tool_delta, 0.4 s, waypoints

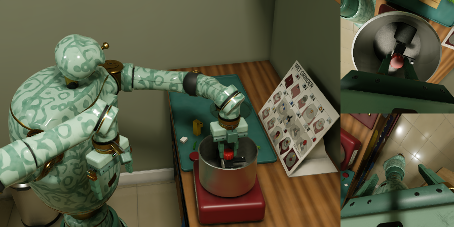R -195 763 800, 1 100 0, -60 0 -80, 110. L 140 877 1030, 0 100 1, 98 0 19, 34. Base. Camera 1091, -3 57 82, 100 6 0

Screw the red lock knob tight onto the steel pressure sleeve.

R500500500499500498500 L499500500500500500513 B500500500
